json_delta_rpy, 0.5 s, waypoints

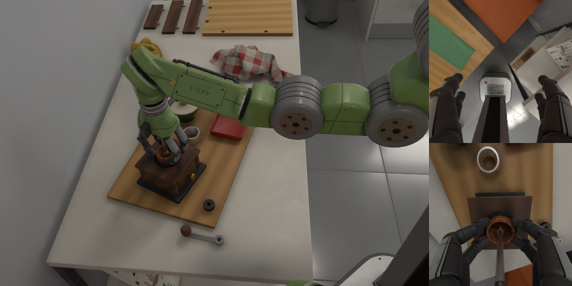R 422 -592 114, 0 0 -100, -39 92 0, 33, tips 19 -24 146, 18 24 146, -18 25 146, -18 -25 146. L 512 -57 146, 0 0 -100, 0 -100 0, 126, tips 18 74 147, 18 -74 147, -18 -74 147, -18 74 147. Base. Camera 644 -6 832, -35 -56 -76, -80 59 -7

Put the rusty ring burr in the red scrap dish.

{"right": {"position": {"x": 0.4, "y": -0.4, "z": 79.0}, "rotation": {"roll": 0.0, "pitch": -0.1, "yaw": 0.0}, "grip": 0.14, "thumb": {"thumb_x": -0.3, "thumb_y": 18.1, "thumb_z": -6.5}, "index": {"index_x": 0.0, "index_y": -26.0, "index_z": -9.8}, "middle": {"middle_x": 0.0, "middle_y": -26.0, "middle_z": -9.9}, "ring": {"ring_x": 0.0, "ring_y": 26.6, "ring_z": -10.0}}, "left": {"position": {"x": -0.1, "y": -0.1, "z": 0.0}, "rotation": {"roll": 0.0, "pitch": -0.1, "yaw": 0.0}}}
